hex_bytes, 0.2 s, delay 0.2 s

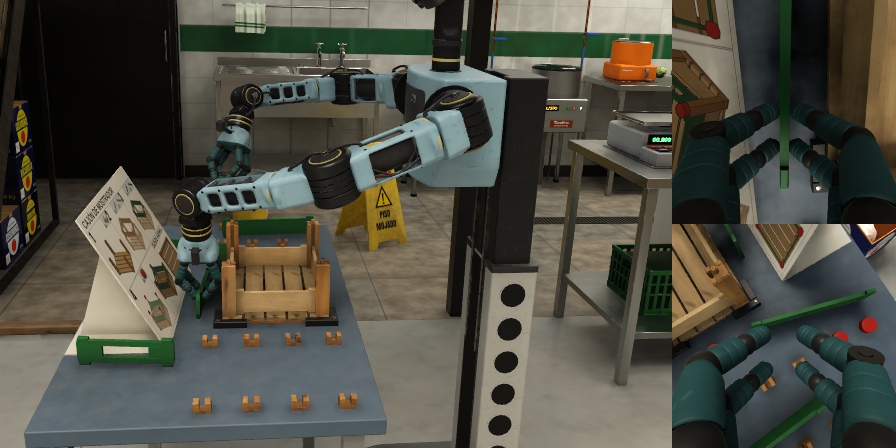R -271 465 1822, -21 87 -45, -90 0 43, 20, tips 19 -18 131, 19 18 131, -19 18 131, -19 -18 131. L -273 617 1463, -1 98 21, 100 0 3, 7, tips 19 12 130, 19 -11 129, -19 -11 130, -19 12 130. Base. Camera 665, 1 30 95, 100 -2 0

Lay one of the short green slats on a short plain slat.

800800800800800800D218008008008008008008008008008008008007F97FC802800800800FFF8007C17D180085A7AD80085F7A28007A27A7800800800
